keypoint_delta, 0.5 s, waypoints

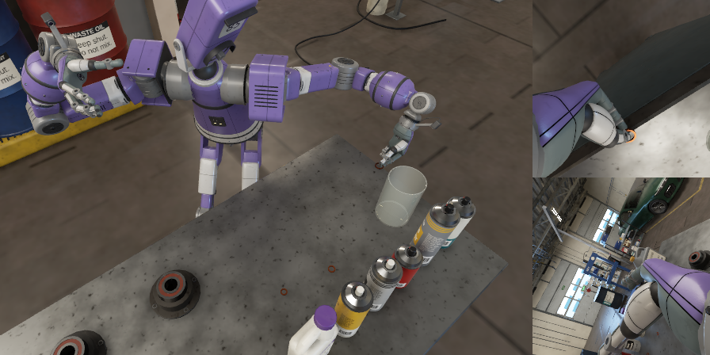R -335 442 628, 96 -8 -27, -25 18 -95, 96, tips 15 -12 123, 21 106 124, 4 106 125, -13 107 122. L 385 889 809, -74 34 -58, -27 -94 -21, 0, tips 15 -39 125, 16 -55 126, 6 -44 75, -10 -40 66. Camera 1843, 0 77 64, 100 0 0

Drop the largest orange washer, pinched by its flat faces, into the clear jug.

R500500500 L501486500t501485494i502513494m500500495r500500495
